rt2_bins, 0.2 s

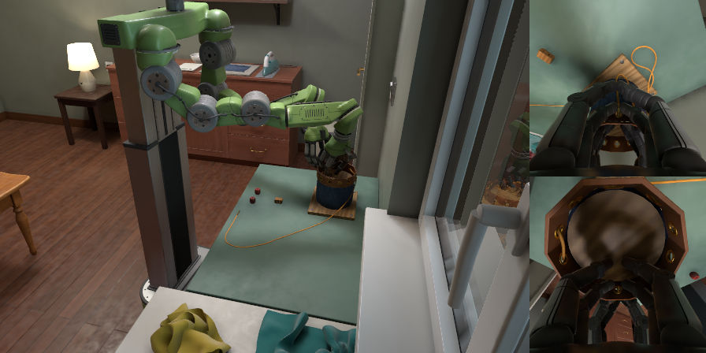R 596 58 934, -19 16 -97, -63 -77 0, 10, tips 18 -13 146, 18 13 146, -18 13 146, -18 -13 146. L 541 101 931, 20 -16 -97, 63 77 0, 0, tips 19 3 147, 18 -7 148, -18 -5 147, -18 9 147. Base. Camera 818 -1249 1638, -30 82 -49, 94 35 0

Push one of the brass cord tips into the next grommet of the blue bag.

0 125 130 128 128 128 128 235 128 128 128 128 128 128 128 128 128 128 128 128 130 126 129 128 128 128 255 128 128 128 128 128 128 128 128 128 128 128 128 128 128 128
